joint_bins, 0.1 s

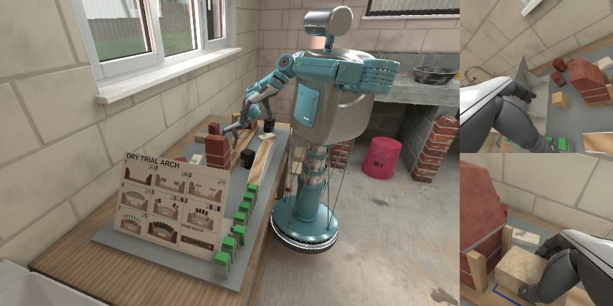R joints 58 20 -81 93 12 -78 120, 540 -36 113, 24 36 -90, 83 -56 0, 50, tips 15 14 125, 21 79 126, 4 80 125. L joints 121 58 -105 121 71 -72 67, 484 236 363, 0 0 -100, -100 0 0, 96, tips 15 12 123, 21 -106 124, 4 -106 125. Torso joints 363. Base. Camera 794 1039 709, -21 -84 -50, -97 25 -2

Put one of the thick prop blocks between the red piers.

128 128 127 127 128 128 129 94 128 128 128 128 128 128 128 128 128 128 128 128 128 128 128 128 255 128 128 128 128 128 128 128 128 128 128 128 128 128
